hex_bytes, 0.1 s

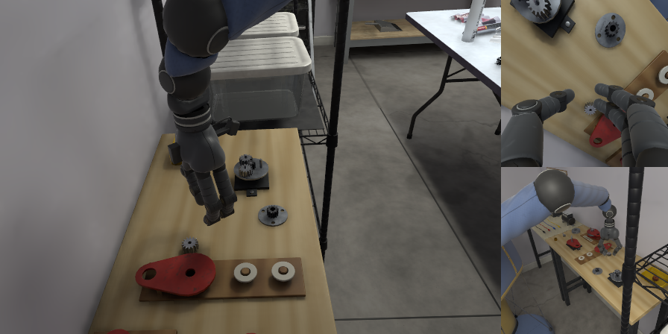R -108 475 529, 1 100 0, 57 0 -82, 34, tips 0 -29 177, 15 27 178, -15 28 178. Base. Camera 543, -3 59 80, 100 5 0

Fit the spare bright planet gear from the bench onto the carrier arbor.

7D980D8027FD801724C65800800800800800800800800800800800800
